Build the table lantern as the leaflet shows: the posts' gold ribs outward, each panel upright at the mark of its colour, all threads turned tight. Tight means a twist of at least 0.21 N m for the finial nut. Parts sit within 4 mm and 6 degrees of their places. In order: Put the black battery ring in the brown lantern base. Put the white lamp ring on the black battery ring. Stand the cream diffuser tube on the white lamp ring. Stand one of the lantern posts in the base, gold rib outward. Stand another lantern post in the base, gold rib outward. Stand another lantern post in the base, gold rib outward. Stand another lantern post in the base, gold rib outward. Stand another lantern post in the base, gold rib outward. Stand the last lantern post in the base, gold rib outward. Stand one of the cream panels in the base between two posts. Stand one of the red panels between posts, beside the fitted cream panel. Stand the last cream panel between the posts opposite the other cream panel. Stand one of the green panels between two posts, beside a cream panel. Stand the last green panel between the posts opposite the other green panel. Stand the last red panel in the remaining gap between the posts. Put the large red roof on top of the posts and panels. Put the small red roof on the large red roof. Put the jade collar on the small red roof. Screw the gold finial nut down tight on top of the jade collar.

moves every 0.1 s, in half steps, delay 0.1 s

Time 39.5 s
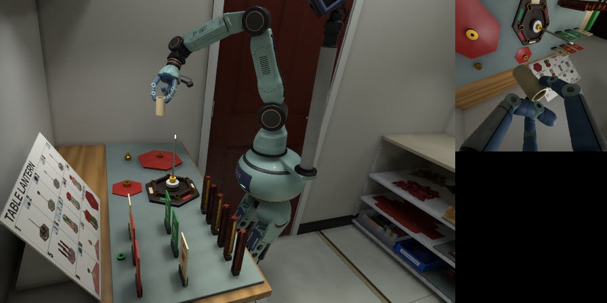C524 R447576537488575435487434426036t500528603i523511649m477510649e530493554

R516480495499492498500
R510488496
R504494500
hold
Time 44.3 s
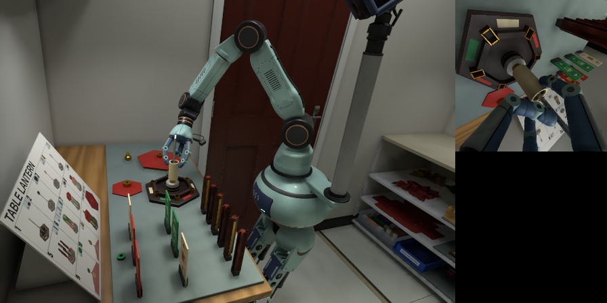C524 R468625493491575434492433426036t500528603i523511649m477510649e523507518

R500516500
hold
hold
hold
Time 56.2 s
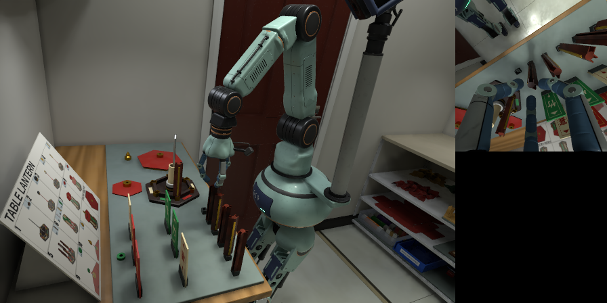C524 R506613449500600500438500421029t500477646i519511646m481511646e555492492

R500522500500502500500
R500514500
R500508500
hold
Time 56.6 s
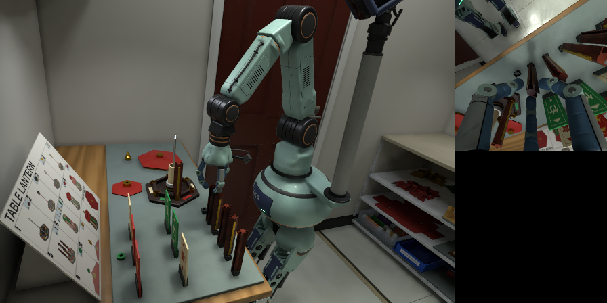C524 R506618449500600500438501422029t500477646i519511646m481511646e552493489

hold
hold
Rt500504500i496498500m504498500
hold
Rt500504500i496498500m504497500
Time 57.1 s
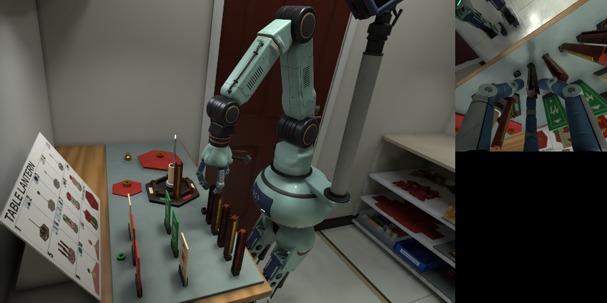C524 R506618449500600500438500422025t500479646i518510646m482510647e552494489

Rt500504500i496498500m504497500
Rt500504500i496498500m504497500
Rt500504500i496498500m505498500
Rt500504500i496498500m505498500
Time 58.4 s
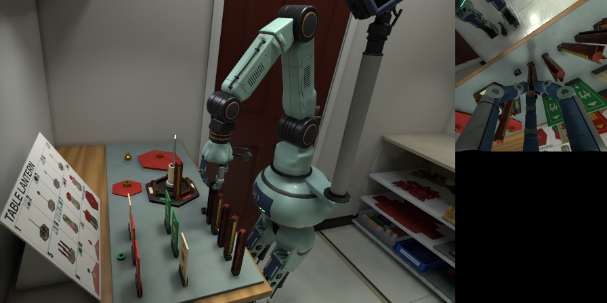C524 R506614449500600500437500422008t500488645i511506646m490505646e553493490

R471458563500532500500
R461476581500544500500
R457490590500548500500
R457492593502550499500
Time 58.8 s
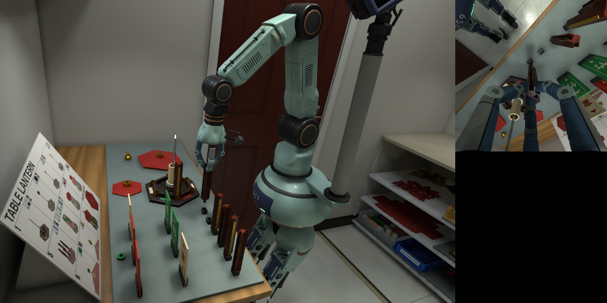C524 R499606464500600499419500442008t500488645i511506646m490505646e558490497

R455492594502550499500
R455492594501550502500
R457494593503550501500
R455494594503550501500
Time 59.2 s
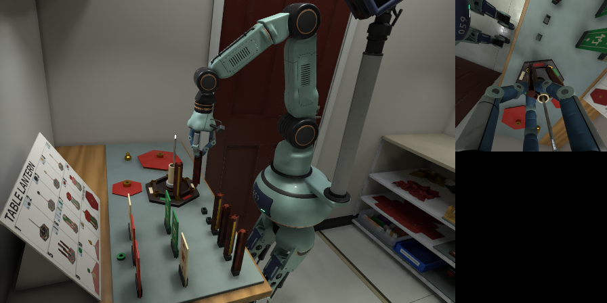C524 R489605485500600499403500476008t500488645i511506646m490505646e557490501

R459496585503544501500
R464498574503540501500m523489484
R475506554503530501500
R486516530500516500500
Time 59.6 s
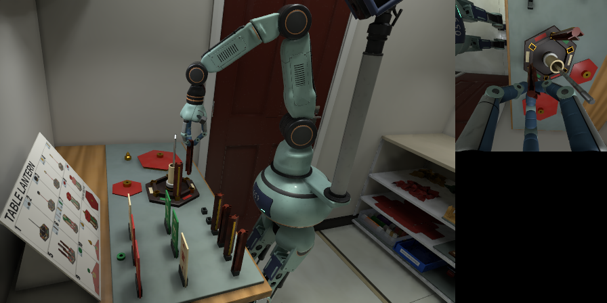C524 R481604502500600499400500509008t500488645i511506646m490505646e552491504

R494520513500506500500
R499518506
R500512500
R500504500501500502500
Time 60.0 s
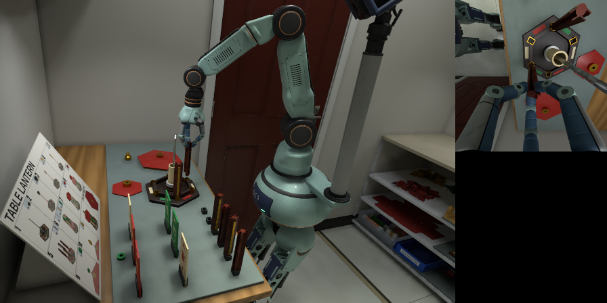C524 R479608505501600499401501513008t500488645i511506646m490505646e549492505

hold
R500500500
hold
R500502500
R500506500
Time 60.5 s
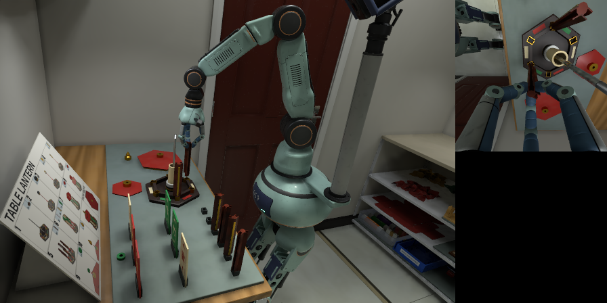C524 R479608505500600500401500513008t500488645i511506646m490505646e549493505

R500510500
R502512499501498502500
R502512499
R500510500
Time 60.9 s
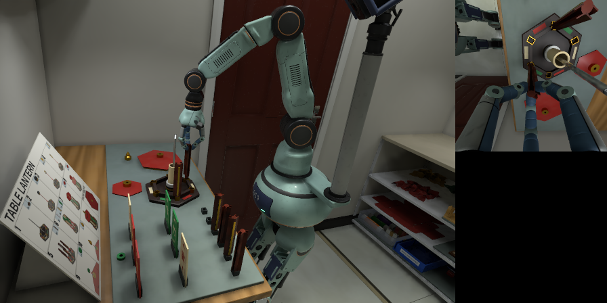C524 R479610505499600500401499512008t500488645i511506646m490505646e548493505

R498510501
R500510500
R500510500
R500512500
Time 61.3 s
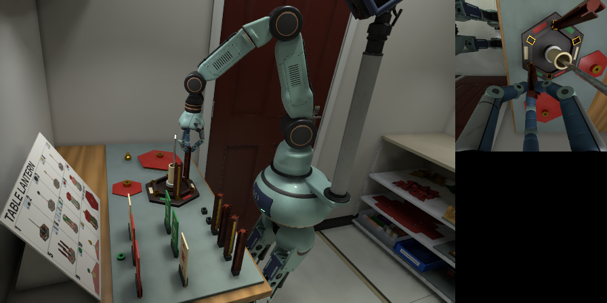C524 R479613505499600500401499512008t500488645i511506646m490505646e546493505

R500512500
R500510500m523490484
R500510500
hold
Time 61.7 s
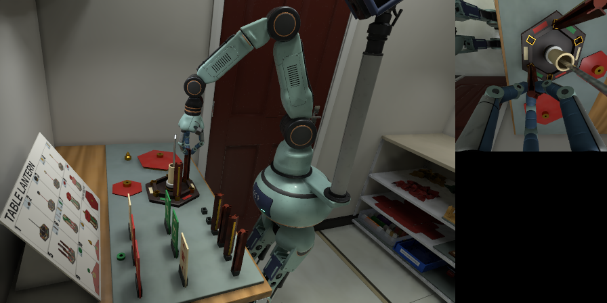C524 R479615505499600500401499512008t500488645i511506646m490506646e544494505

R500500500
hold
R500500500
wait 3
Rt500509495i486493492m515494492
Rt500502499i497499499m503499499
Rt500498500i501501500m499501500
R500498500t500496500i503502500m497502500
R500482500t500492500i506503500m492504500
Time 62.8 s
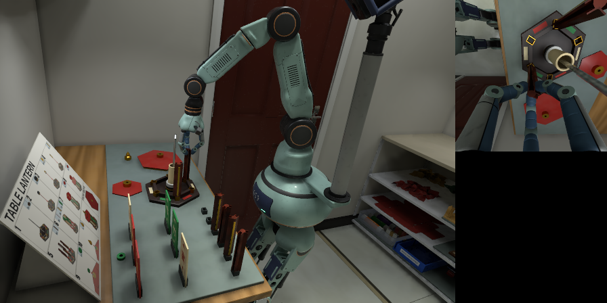C524 R479615505499600500401499512011t500487646i513507646m489506647e545494505

R502462496500496500500t500492501i507504500m491505500
R511456476500480500500t500495501i505503500m494504500
R521458454500462500500
R530478434502446499500
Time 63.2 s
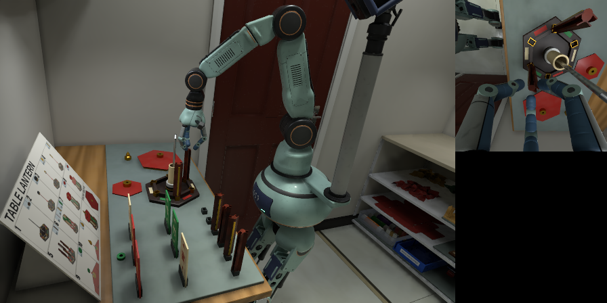C524 R480608503499600500400499506028t500478646i519511646m481511646e550492504

R535496424502436499500
R536504421499430498500
R536506421499430498500
R536506421500432500500
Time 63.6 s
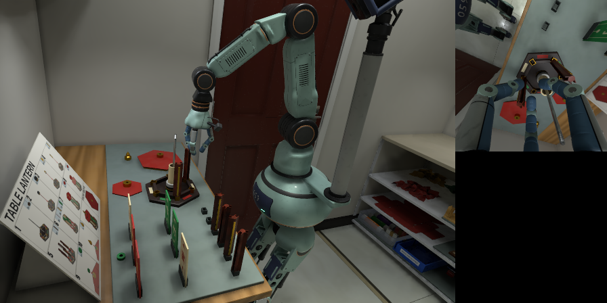C524 R488605487499600501409499460029t500478646i520511646m480512646e556490502

R536506418500430500500
R537506420499432498500
R537506420499432498500
R537506420499430498500
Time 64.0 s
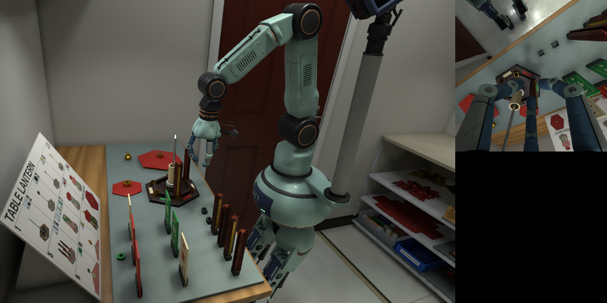C524 R496607469499600501441500419029t500478646i520511646m480512646e558490499

R536506418499428498500
R537506420499430498500
R536506421499432498500
R530504431497442499500
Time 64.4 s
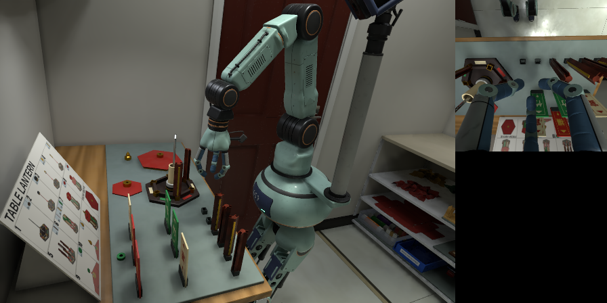C524 R504608451499600501492501400029t500478646i520511646m480512646e557491494

R526504444497450499500
R519502459499464498500
R512502471499476498500
R509502480498484501500
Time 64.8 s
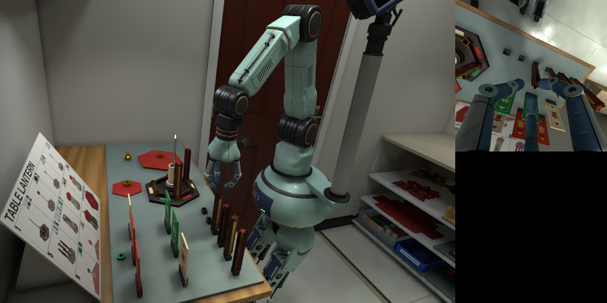C524 R510609439499600501530501404029t500478646i520511646m480512646e556492489

R504502488500490500500
R503500493
hold
hold
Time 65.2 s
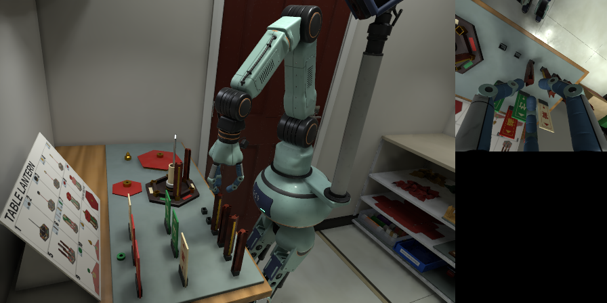C524 R511609436500600501538501407029t500478646i520511646m480512646e555493488

hold
R499516503
R499532503
R498536501
R499530498
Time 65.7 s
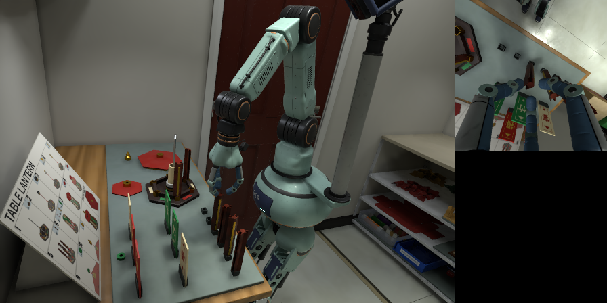C524 R511612436500600500538501407029t500478646i520511646m480512646e554493486

R500522500498500501500
R501514502
R500508500
hold
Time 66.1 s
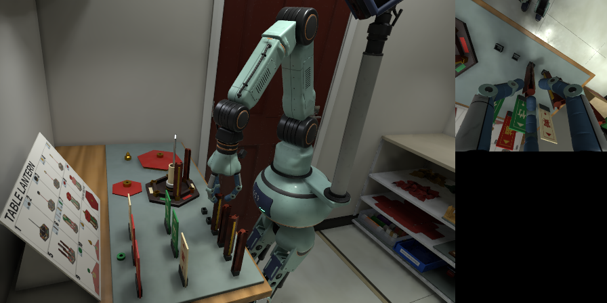C524 R511617436499600500538500407029t500478646i520511646m480512646e552495484

R500500500
hold
Rt500505500i497498500m504498500
hold
Rt500505500i496498500m504497500
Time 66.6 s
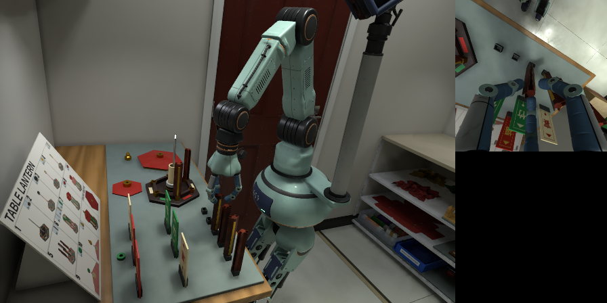C524 R511618436499600500538500407027t500479646i519511646m481511646e552495484

Rt500505500i496498500m504497500
Rt500505500i496498500m504497500
Rt500505500i496498500m504498500
Rt500505500i496498500m504498500
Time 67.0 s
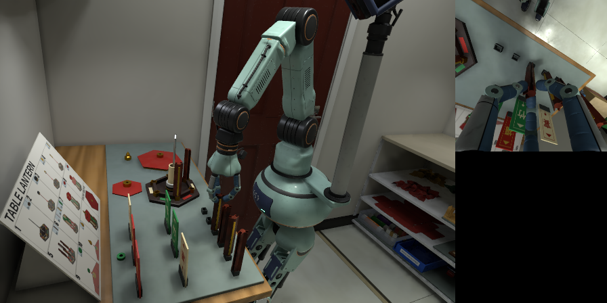C524 R511618436499600500538500407015t500486647i515509646m486508647e552495484

Rt500501499i499499499m502499499
Rt500507496i491494495m510493494
Rt500514491i482489488m519488487
R500498500t500519489i478487485m523486484
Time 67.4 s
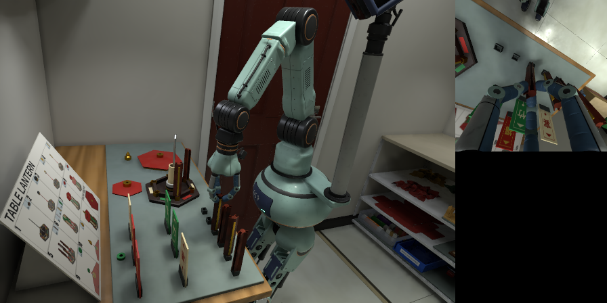C524 R511618436499600500538500407012t500487647i513508646m488508647e552495484

R500480500
R496462500500502500500m521486485
R471454511500514500500m520486485
R443460522499526498500
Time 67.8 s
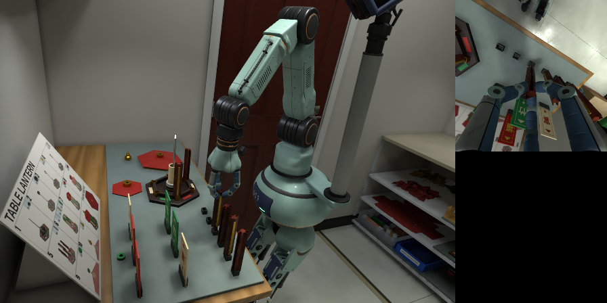C524 R511614436499600500537500407009t500489646i511507645m490507646e554494486

R417476529499536498500
R405494533502542499500
R403500542503546501500
R406500550501548502500
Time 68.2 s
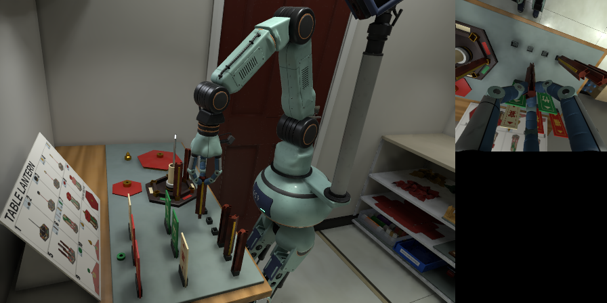C524 R494608442501600499512499401009t500489646i511507645m489507645e549495487

R410500559499548503500
R415500568501548502500
R422500575501548502500
R429500575501546502500
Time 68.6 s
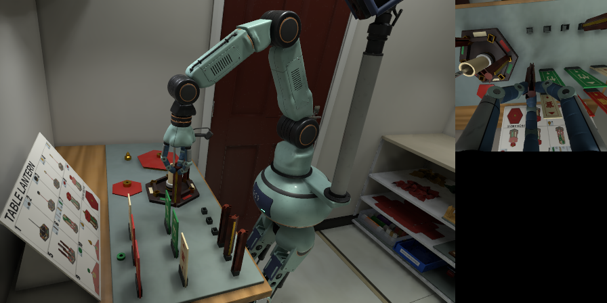C524 R474608455500600500475500403009t500489646i511507645m489507645e539499489

R440500570501540502500i481487487m519485486
R452502563501534502500
R465500546501524502500
R479500530500516500500
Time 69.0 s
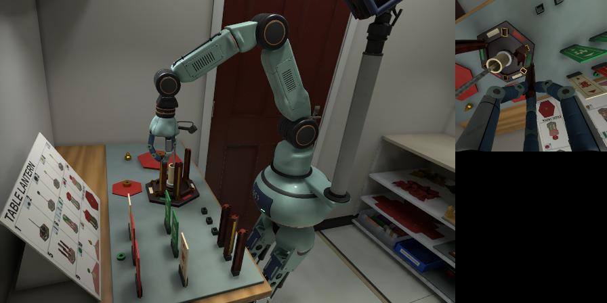C524 R461608470500600500447500415009t500489646i511507645m489507646e532501493

R487500517500510500500
R490500511501506502500
R494500506501504502500
hold
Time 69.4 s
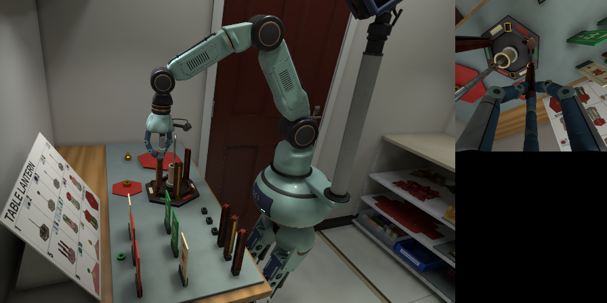C524 R457608475500600500439500421009t500489646i511507645m489507646e530502494

hold
hold
R500502500
R500506500503500501500
R500510500
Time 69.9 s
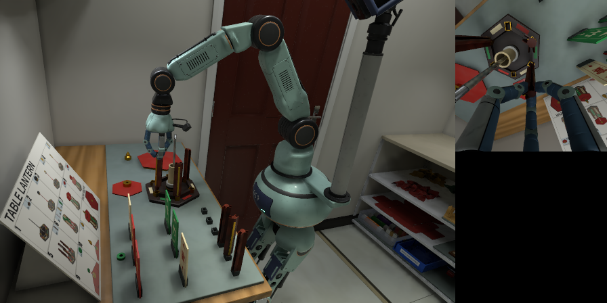C524 R457608475499600500438500421009t500489646i511507645m489507646e530502494

R499512498503502501500
R500512500i482486487m519485485
R500510500502500499500
R500510500
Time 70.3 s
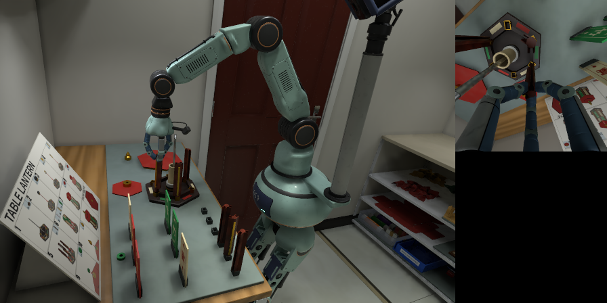C524 R456611475499600502438501422009t500489646i511507645m489506646e529503494

R500512500
R500512500
R498510501
R498510501
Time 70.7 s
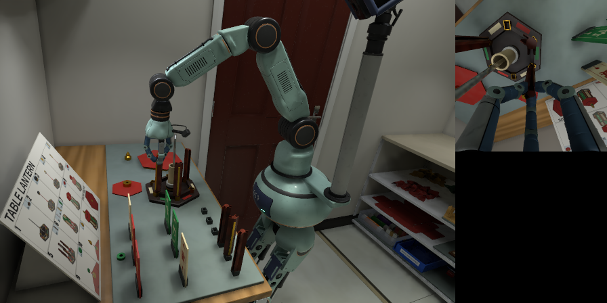C524 R456613475500600503438502422008t500488646i511506645m489506645e528504493

R500510500m518484486
R500510500
hold
R500500500
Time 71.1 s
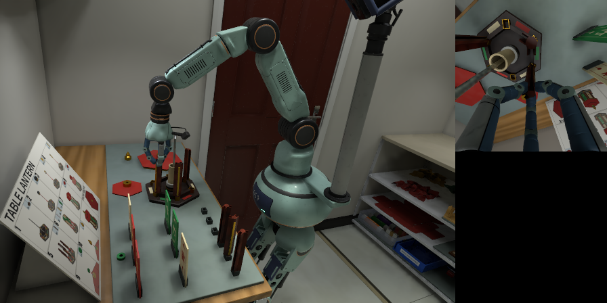C524 R456615475499600502438501422008t500488646i511506645m489506645e527505493

hold
R500500500
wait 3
Rt500511494i490492494m510491493
Rt500501500i499499500m501499500
Rt500498500i502501500m498501500
R500498500t500496500i503502500m497502500
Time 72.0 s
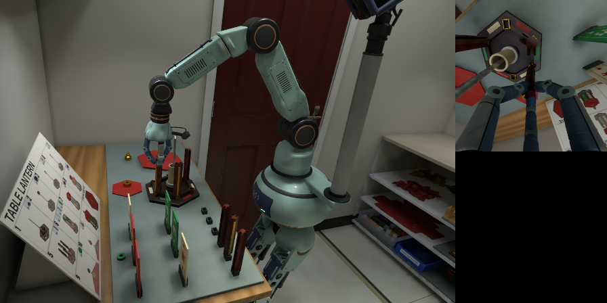C524 R456615475499600502438502422010t500487646i512507645m488506646e527504493

R500482500t500492500i507504500m494504500
R503464498t500491499i508504500m493504500
R522456482t500494500i505503501m495503501
R545458462t500498500i502501501
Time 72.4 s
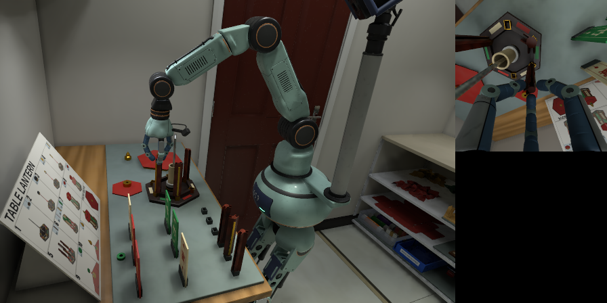C524 R456611475499600502438501422024t500479646i517510646m483510646e529503494

R564476444
R575496434497500499500
R579506430
R581508430
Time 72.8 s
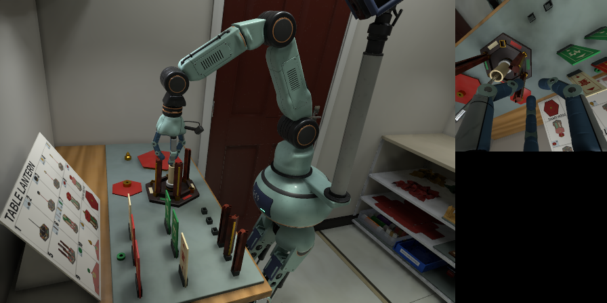C524 R469605464499600502438501422029t500477646i520511646m480511647e539498492

R581506430
R580506428498498497500
R579506430
R580506428
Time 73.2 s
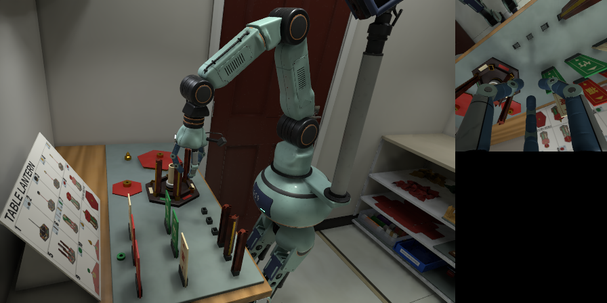C524 R487607449499600502438501421029t500477646i520511646m480511647e547495489

R581506430497500499500
R578506432
R569506440
R557506448
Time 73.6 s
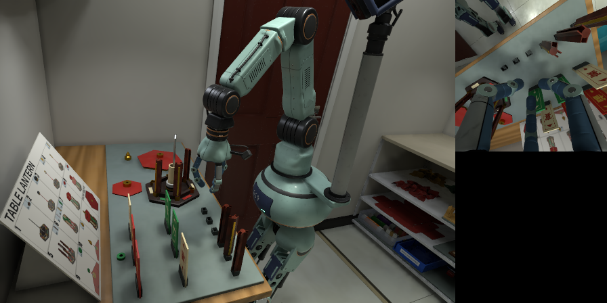C524 R505608433499600501439500421029t500477646i520511646m480511647e552494485

R540504463
R527502476496500498500
R518502484
R512502490
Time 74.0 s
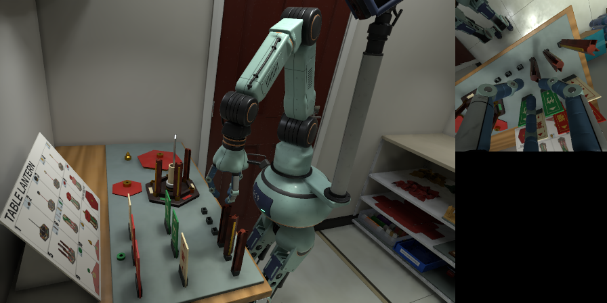C524 R515609425499600500439500421029t500477646i520511646m480511647e554494482

R506500494
hold
hold
hold
R500516500
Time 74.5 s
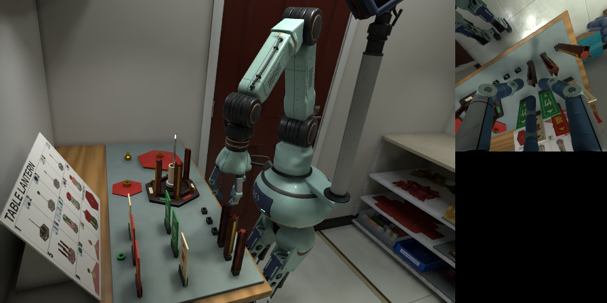C524 R516609423500600500439500421029t500477646i520511646m480511647e555494482

R498532501
R498536501
R498530501
R500522500
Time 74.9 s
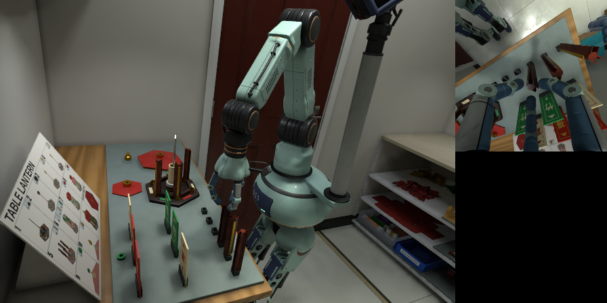C524 R516614423500600500439500421029t500477646i520511646m480511647e553496479

R500514500
R500508500
hold
hold
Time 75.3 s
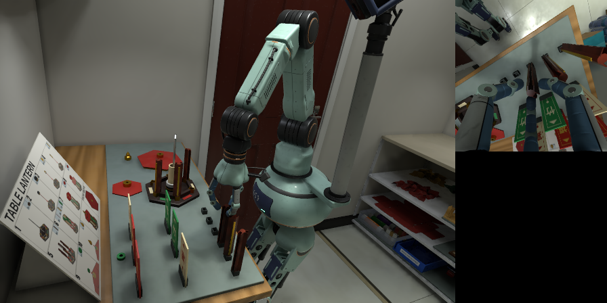C524 R516618423500600500439500421029t500477646i520511646m480511647e551497478

hold
Rt500504500i496498500m505497500
hold
Rt500504500i496498500m505497500
Rt500504500i496497500m505497500
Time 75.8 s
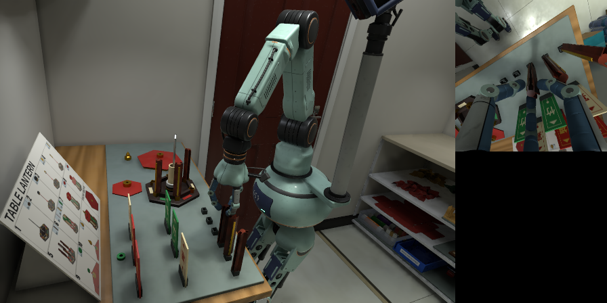C524 R516618423500600500439500421022t500481646i517510647m484509647e551497478

Rt500504500i496497500m505497500
Rt500504500i496497500m505497500
Rt500504500i495498500m505497499
Rt500501500i498499499m503499499
Rt500507496i489494493m511494493
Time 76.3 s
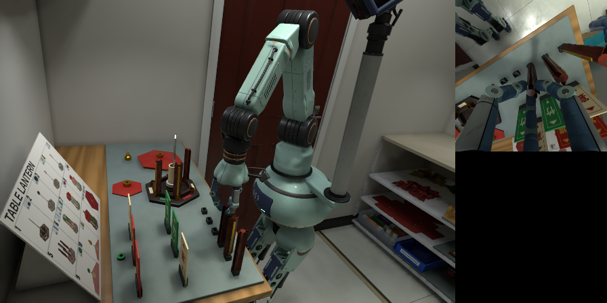C524 R516618423500600500439500421012t500485647i513507647m489506648e551497478

Rt500514492i481489487m520489486
Rt500518489i476487483m524486482
Rt500517490m523487483
R500488500t500516491
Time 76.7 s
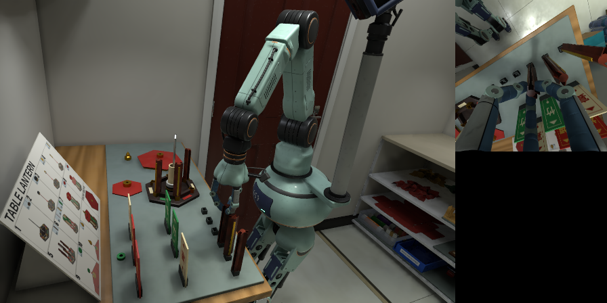C524 R516618423500600500439500421008t500487645i512506646m490505646e551497478

R500468500
R501452516m523488484
R504446545
R508450573
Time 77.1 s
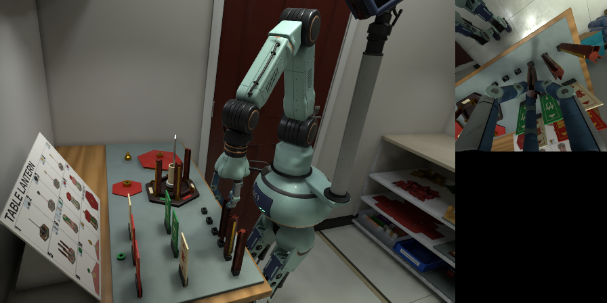C524 R516612425500600499439499421008t500487645i512506646m490505646e554495482

R507460595502500499500
R500472602
R486472606
R471470601
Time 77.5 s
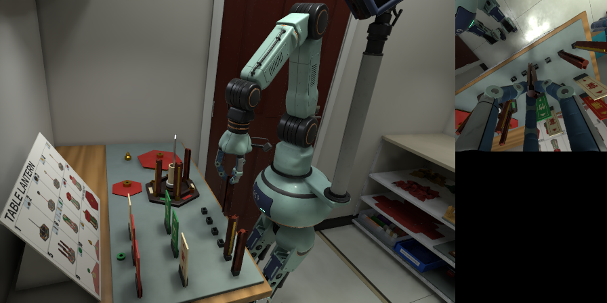C524 R517603444500600499439499421008t500487645i512506646m491505646e564489497

R455468594503500501500
R442468584
R431470579
R423470577
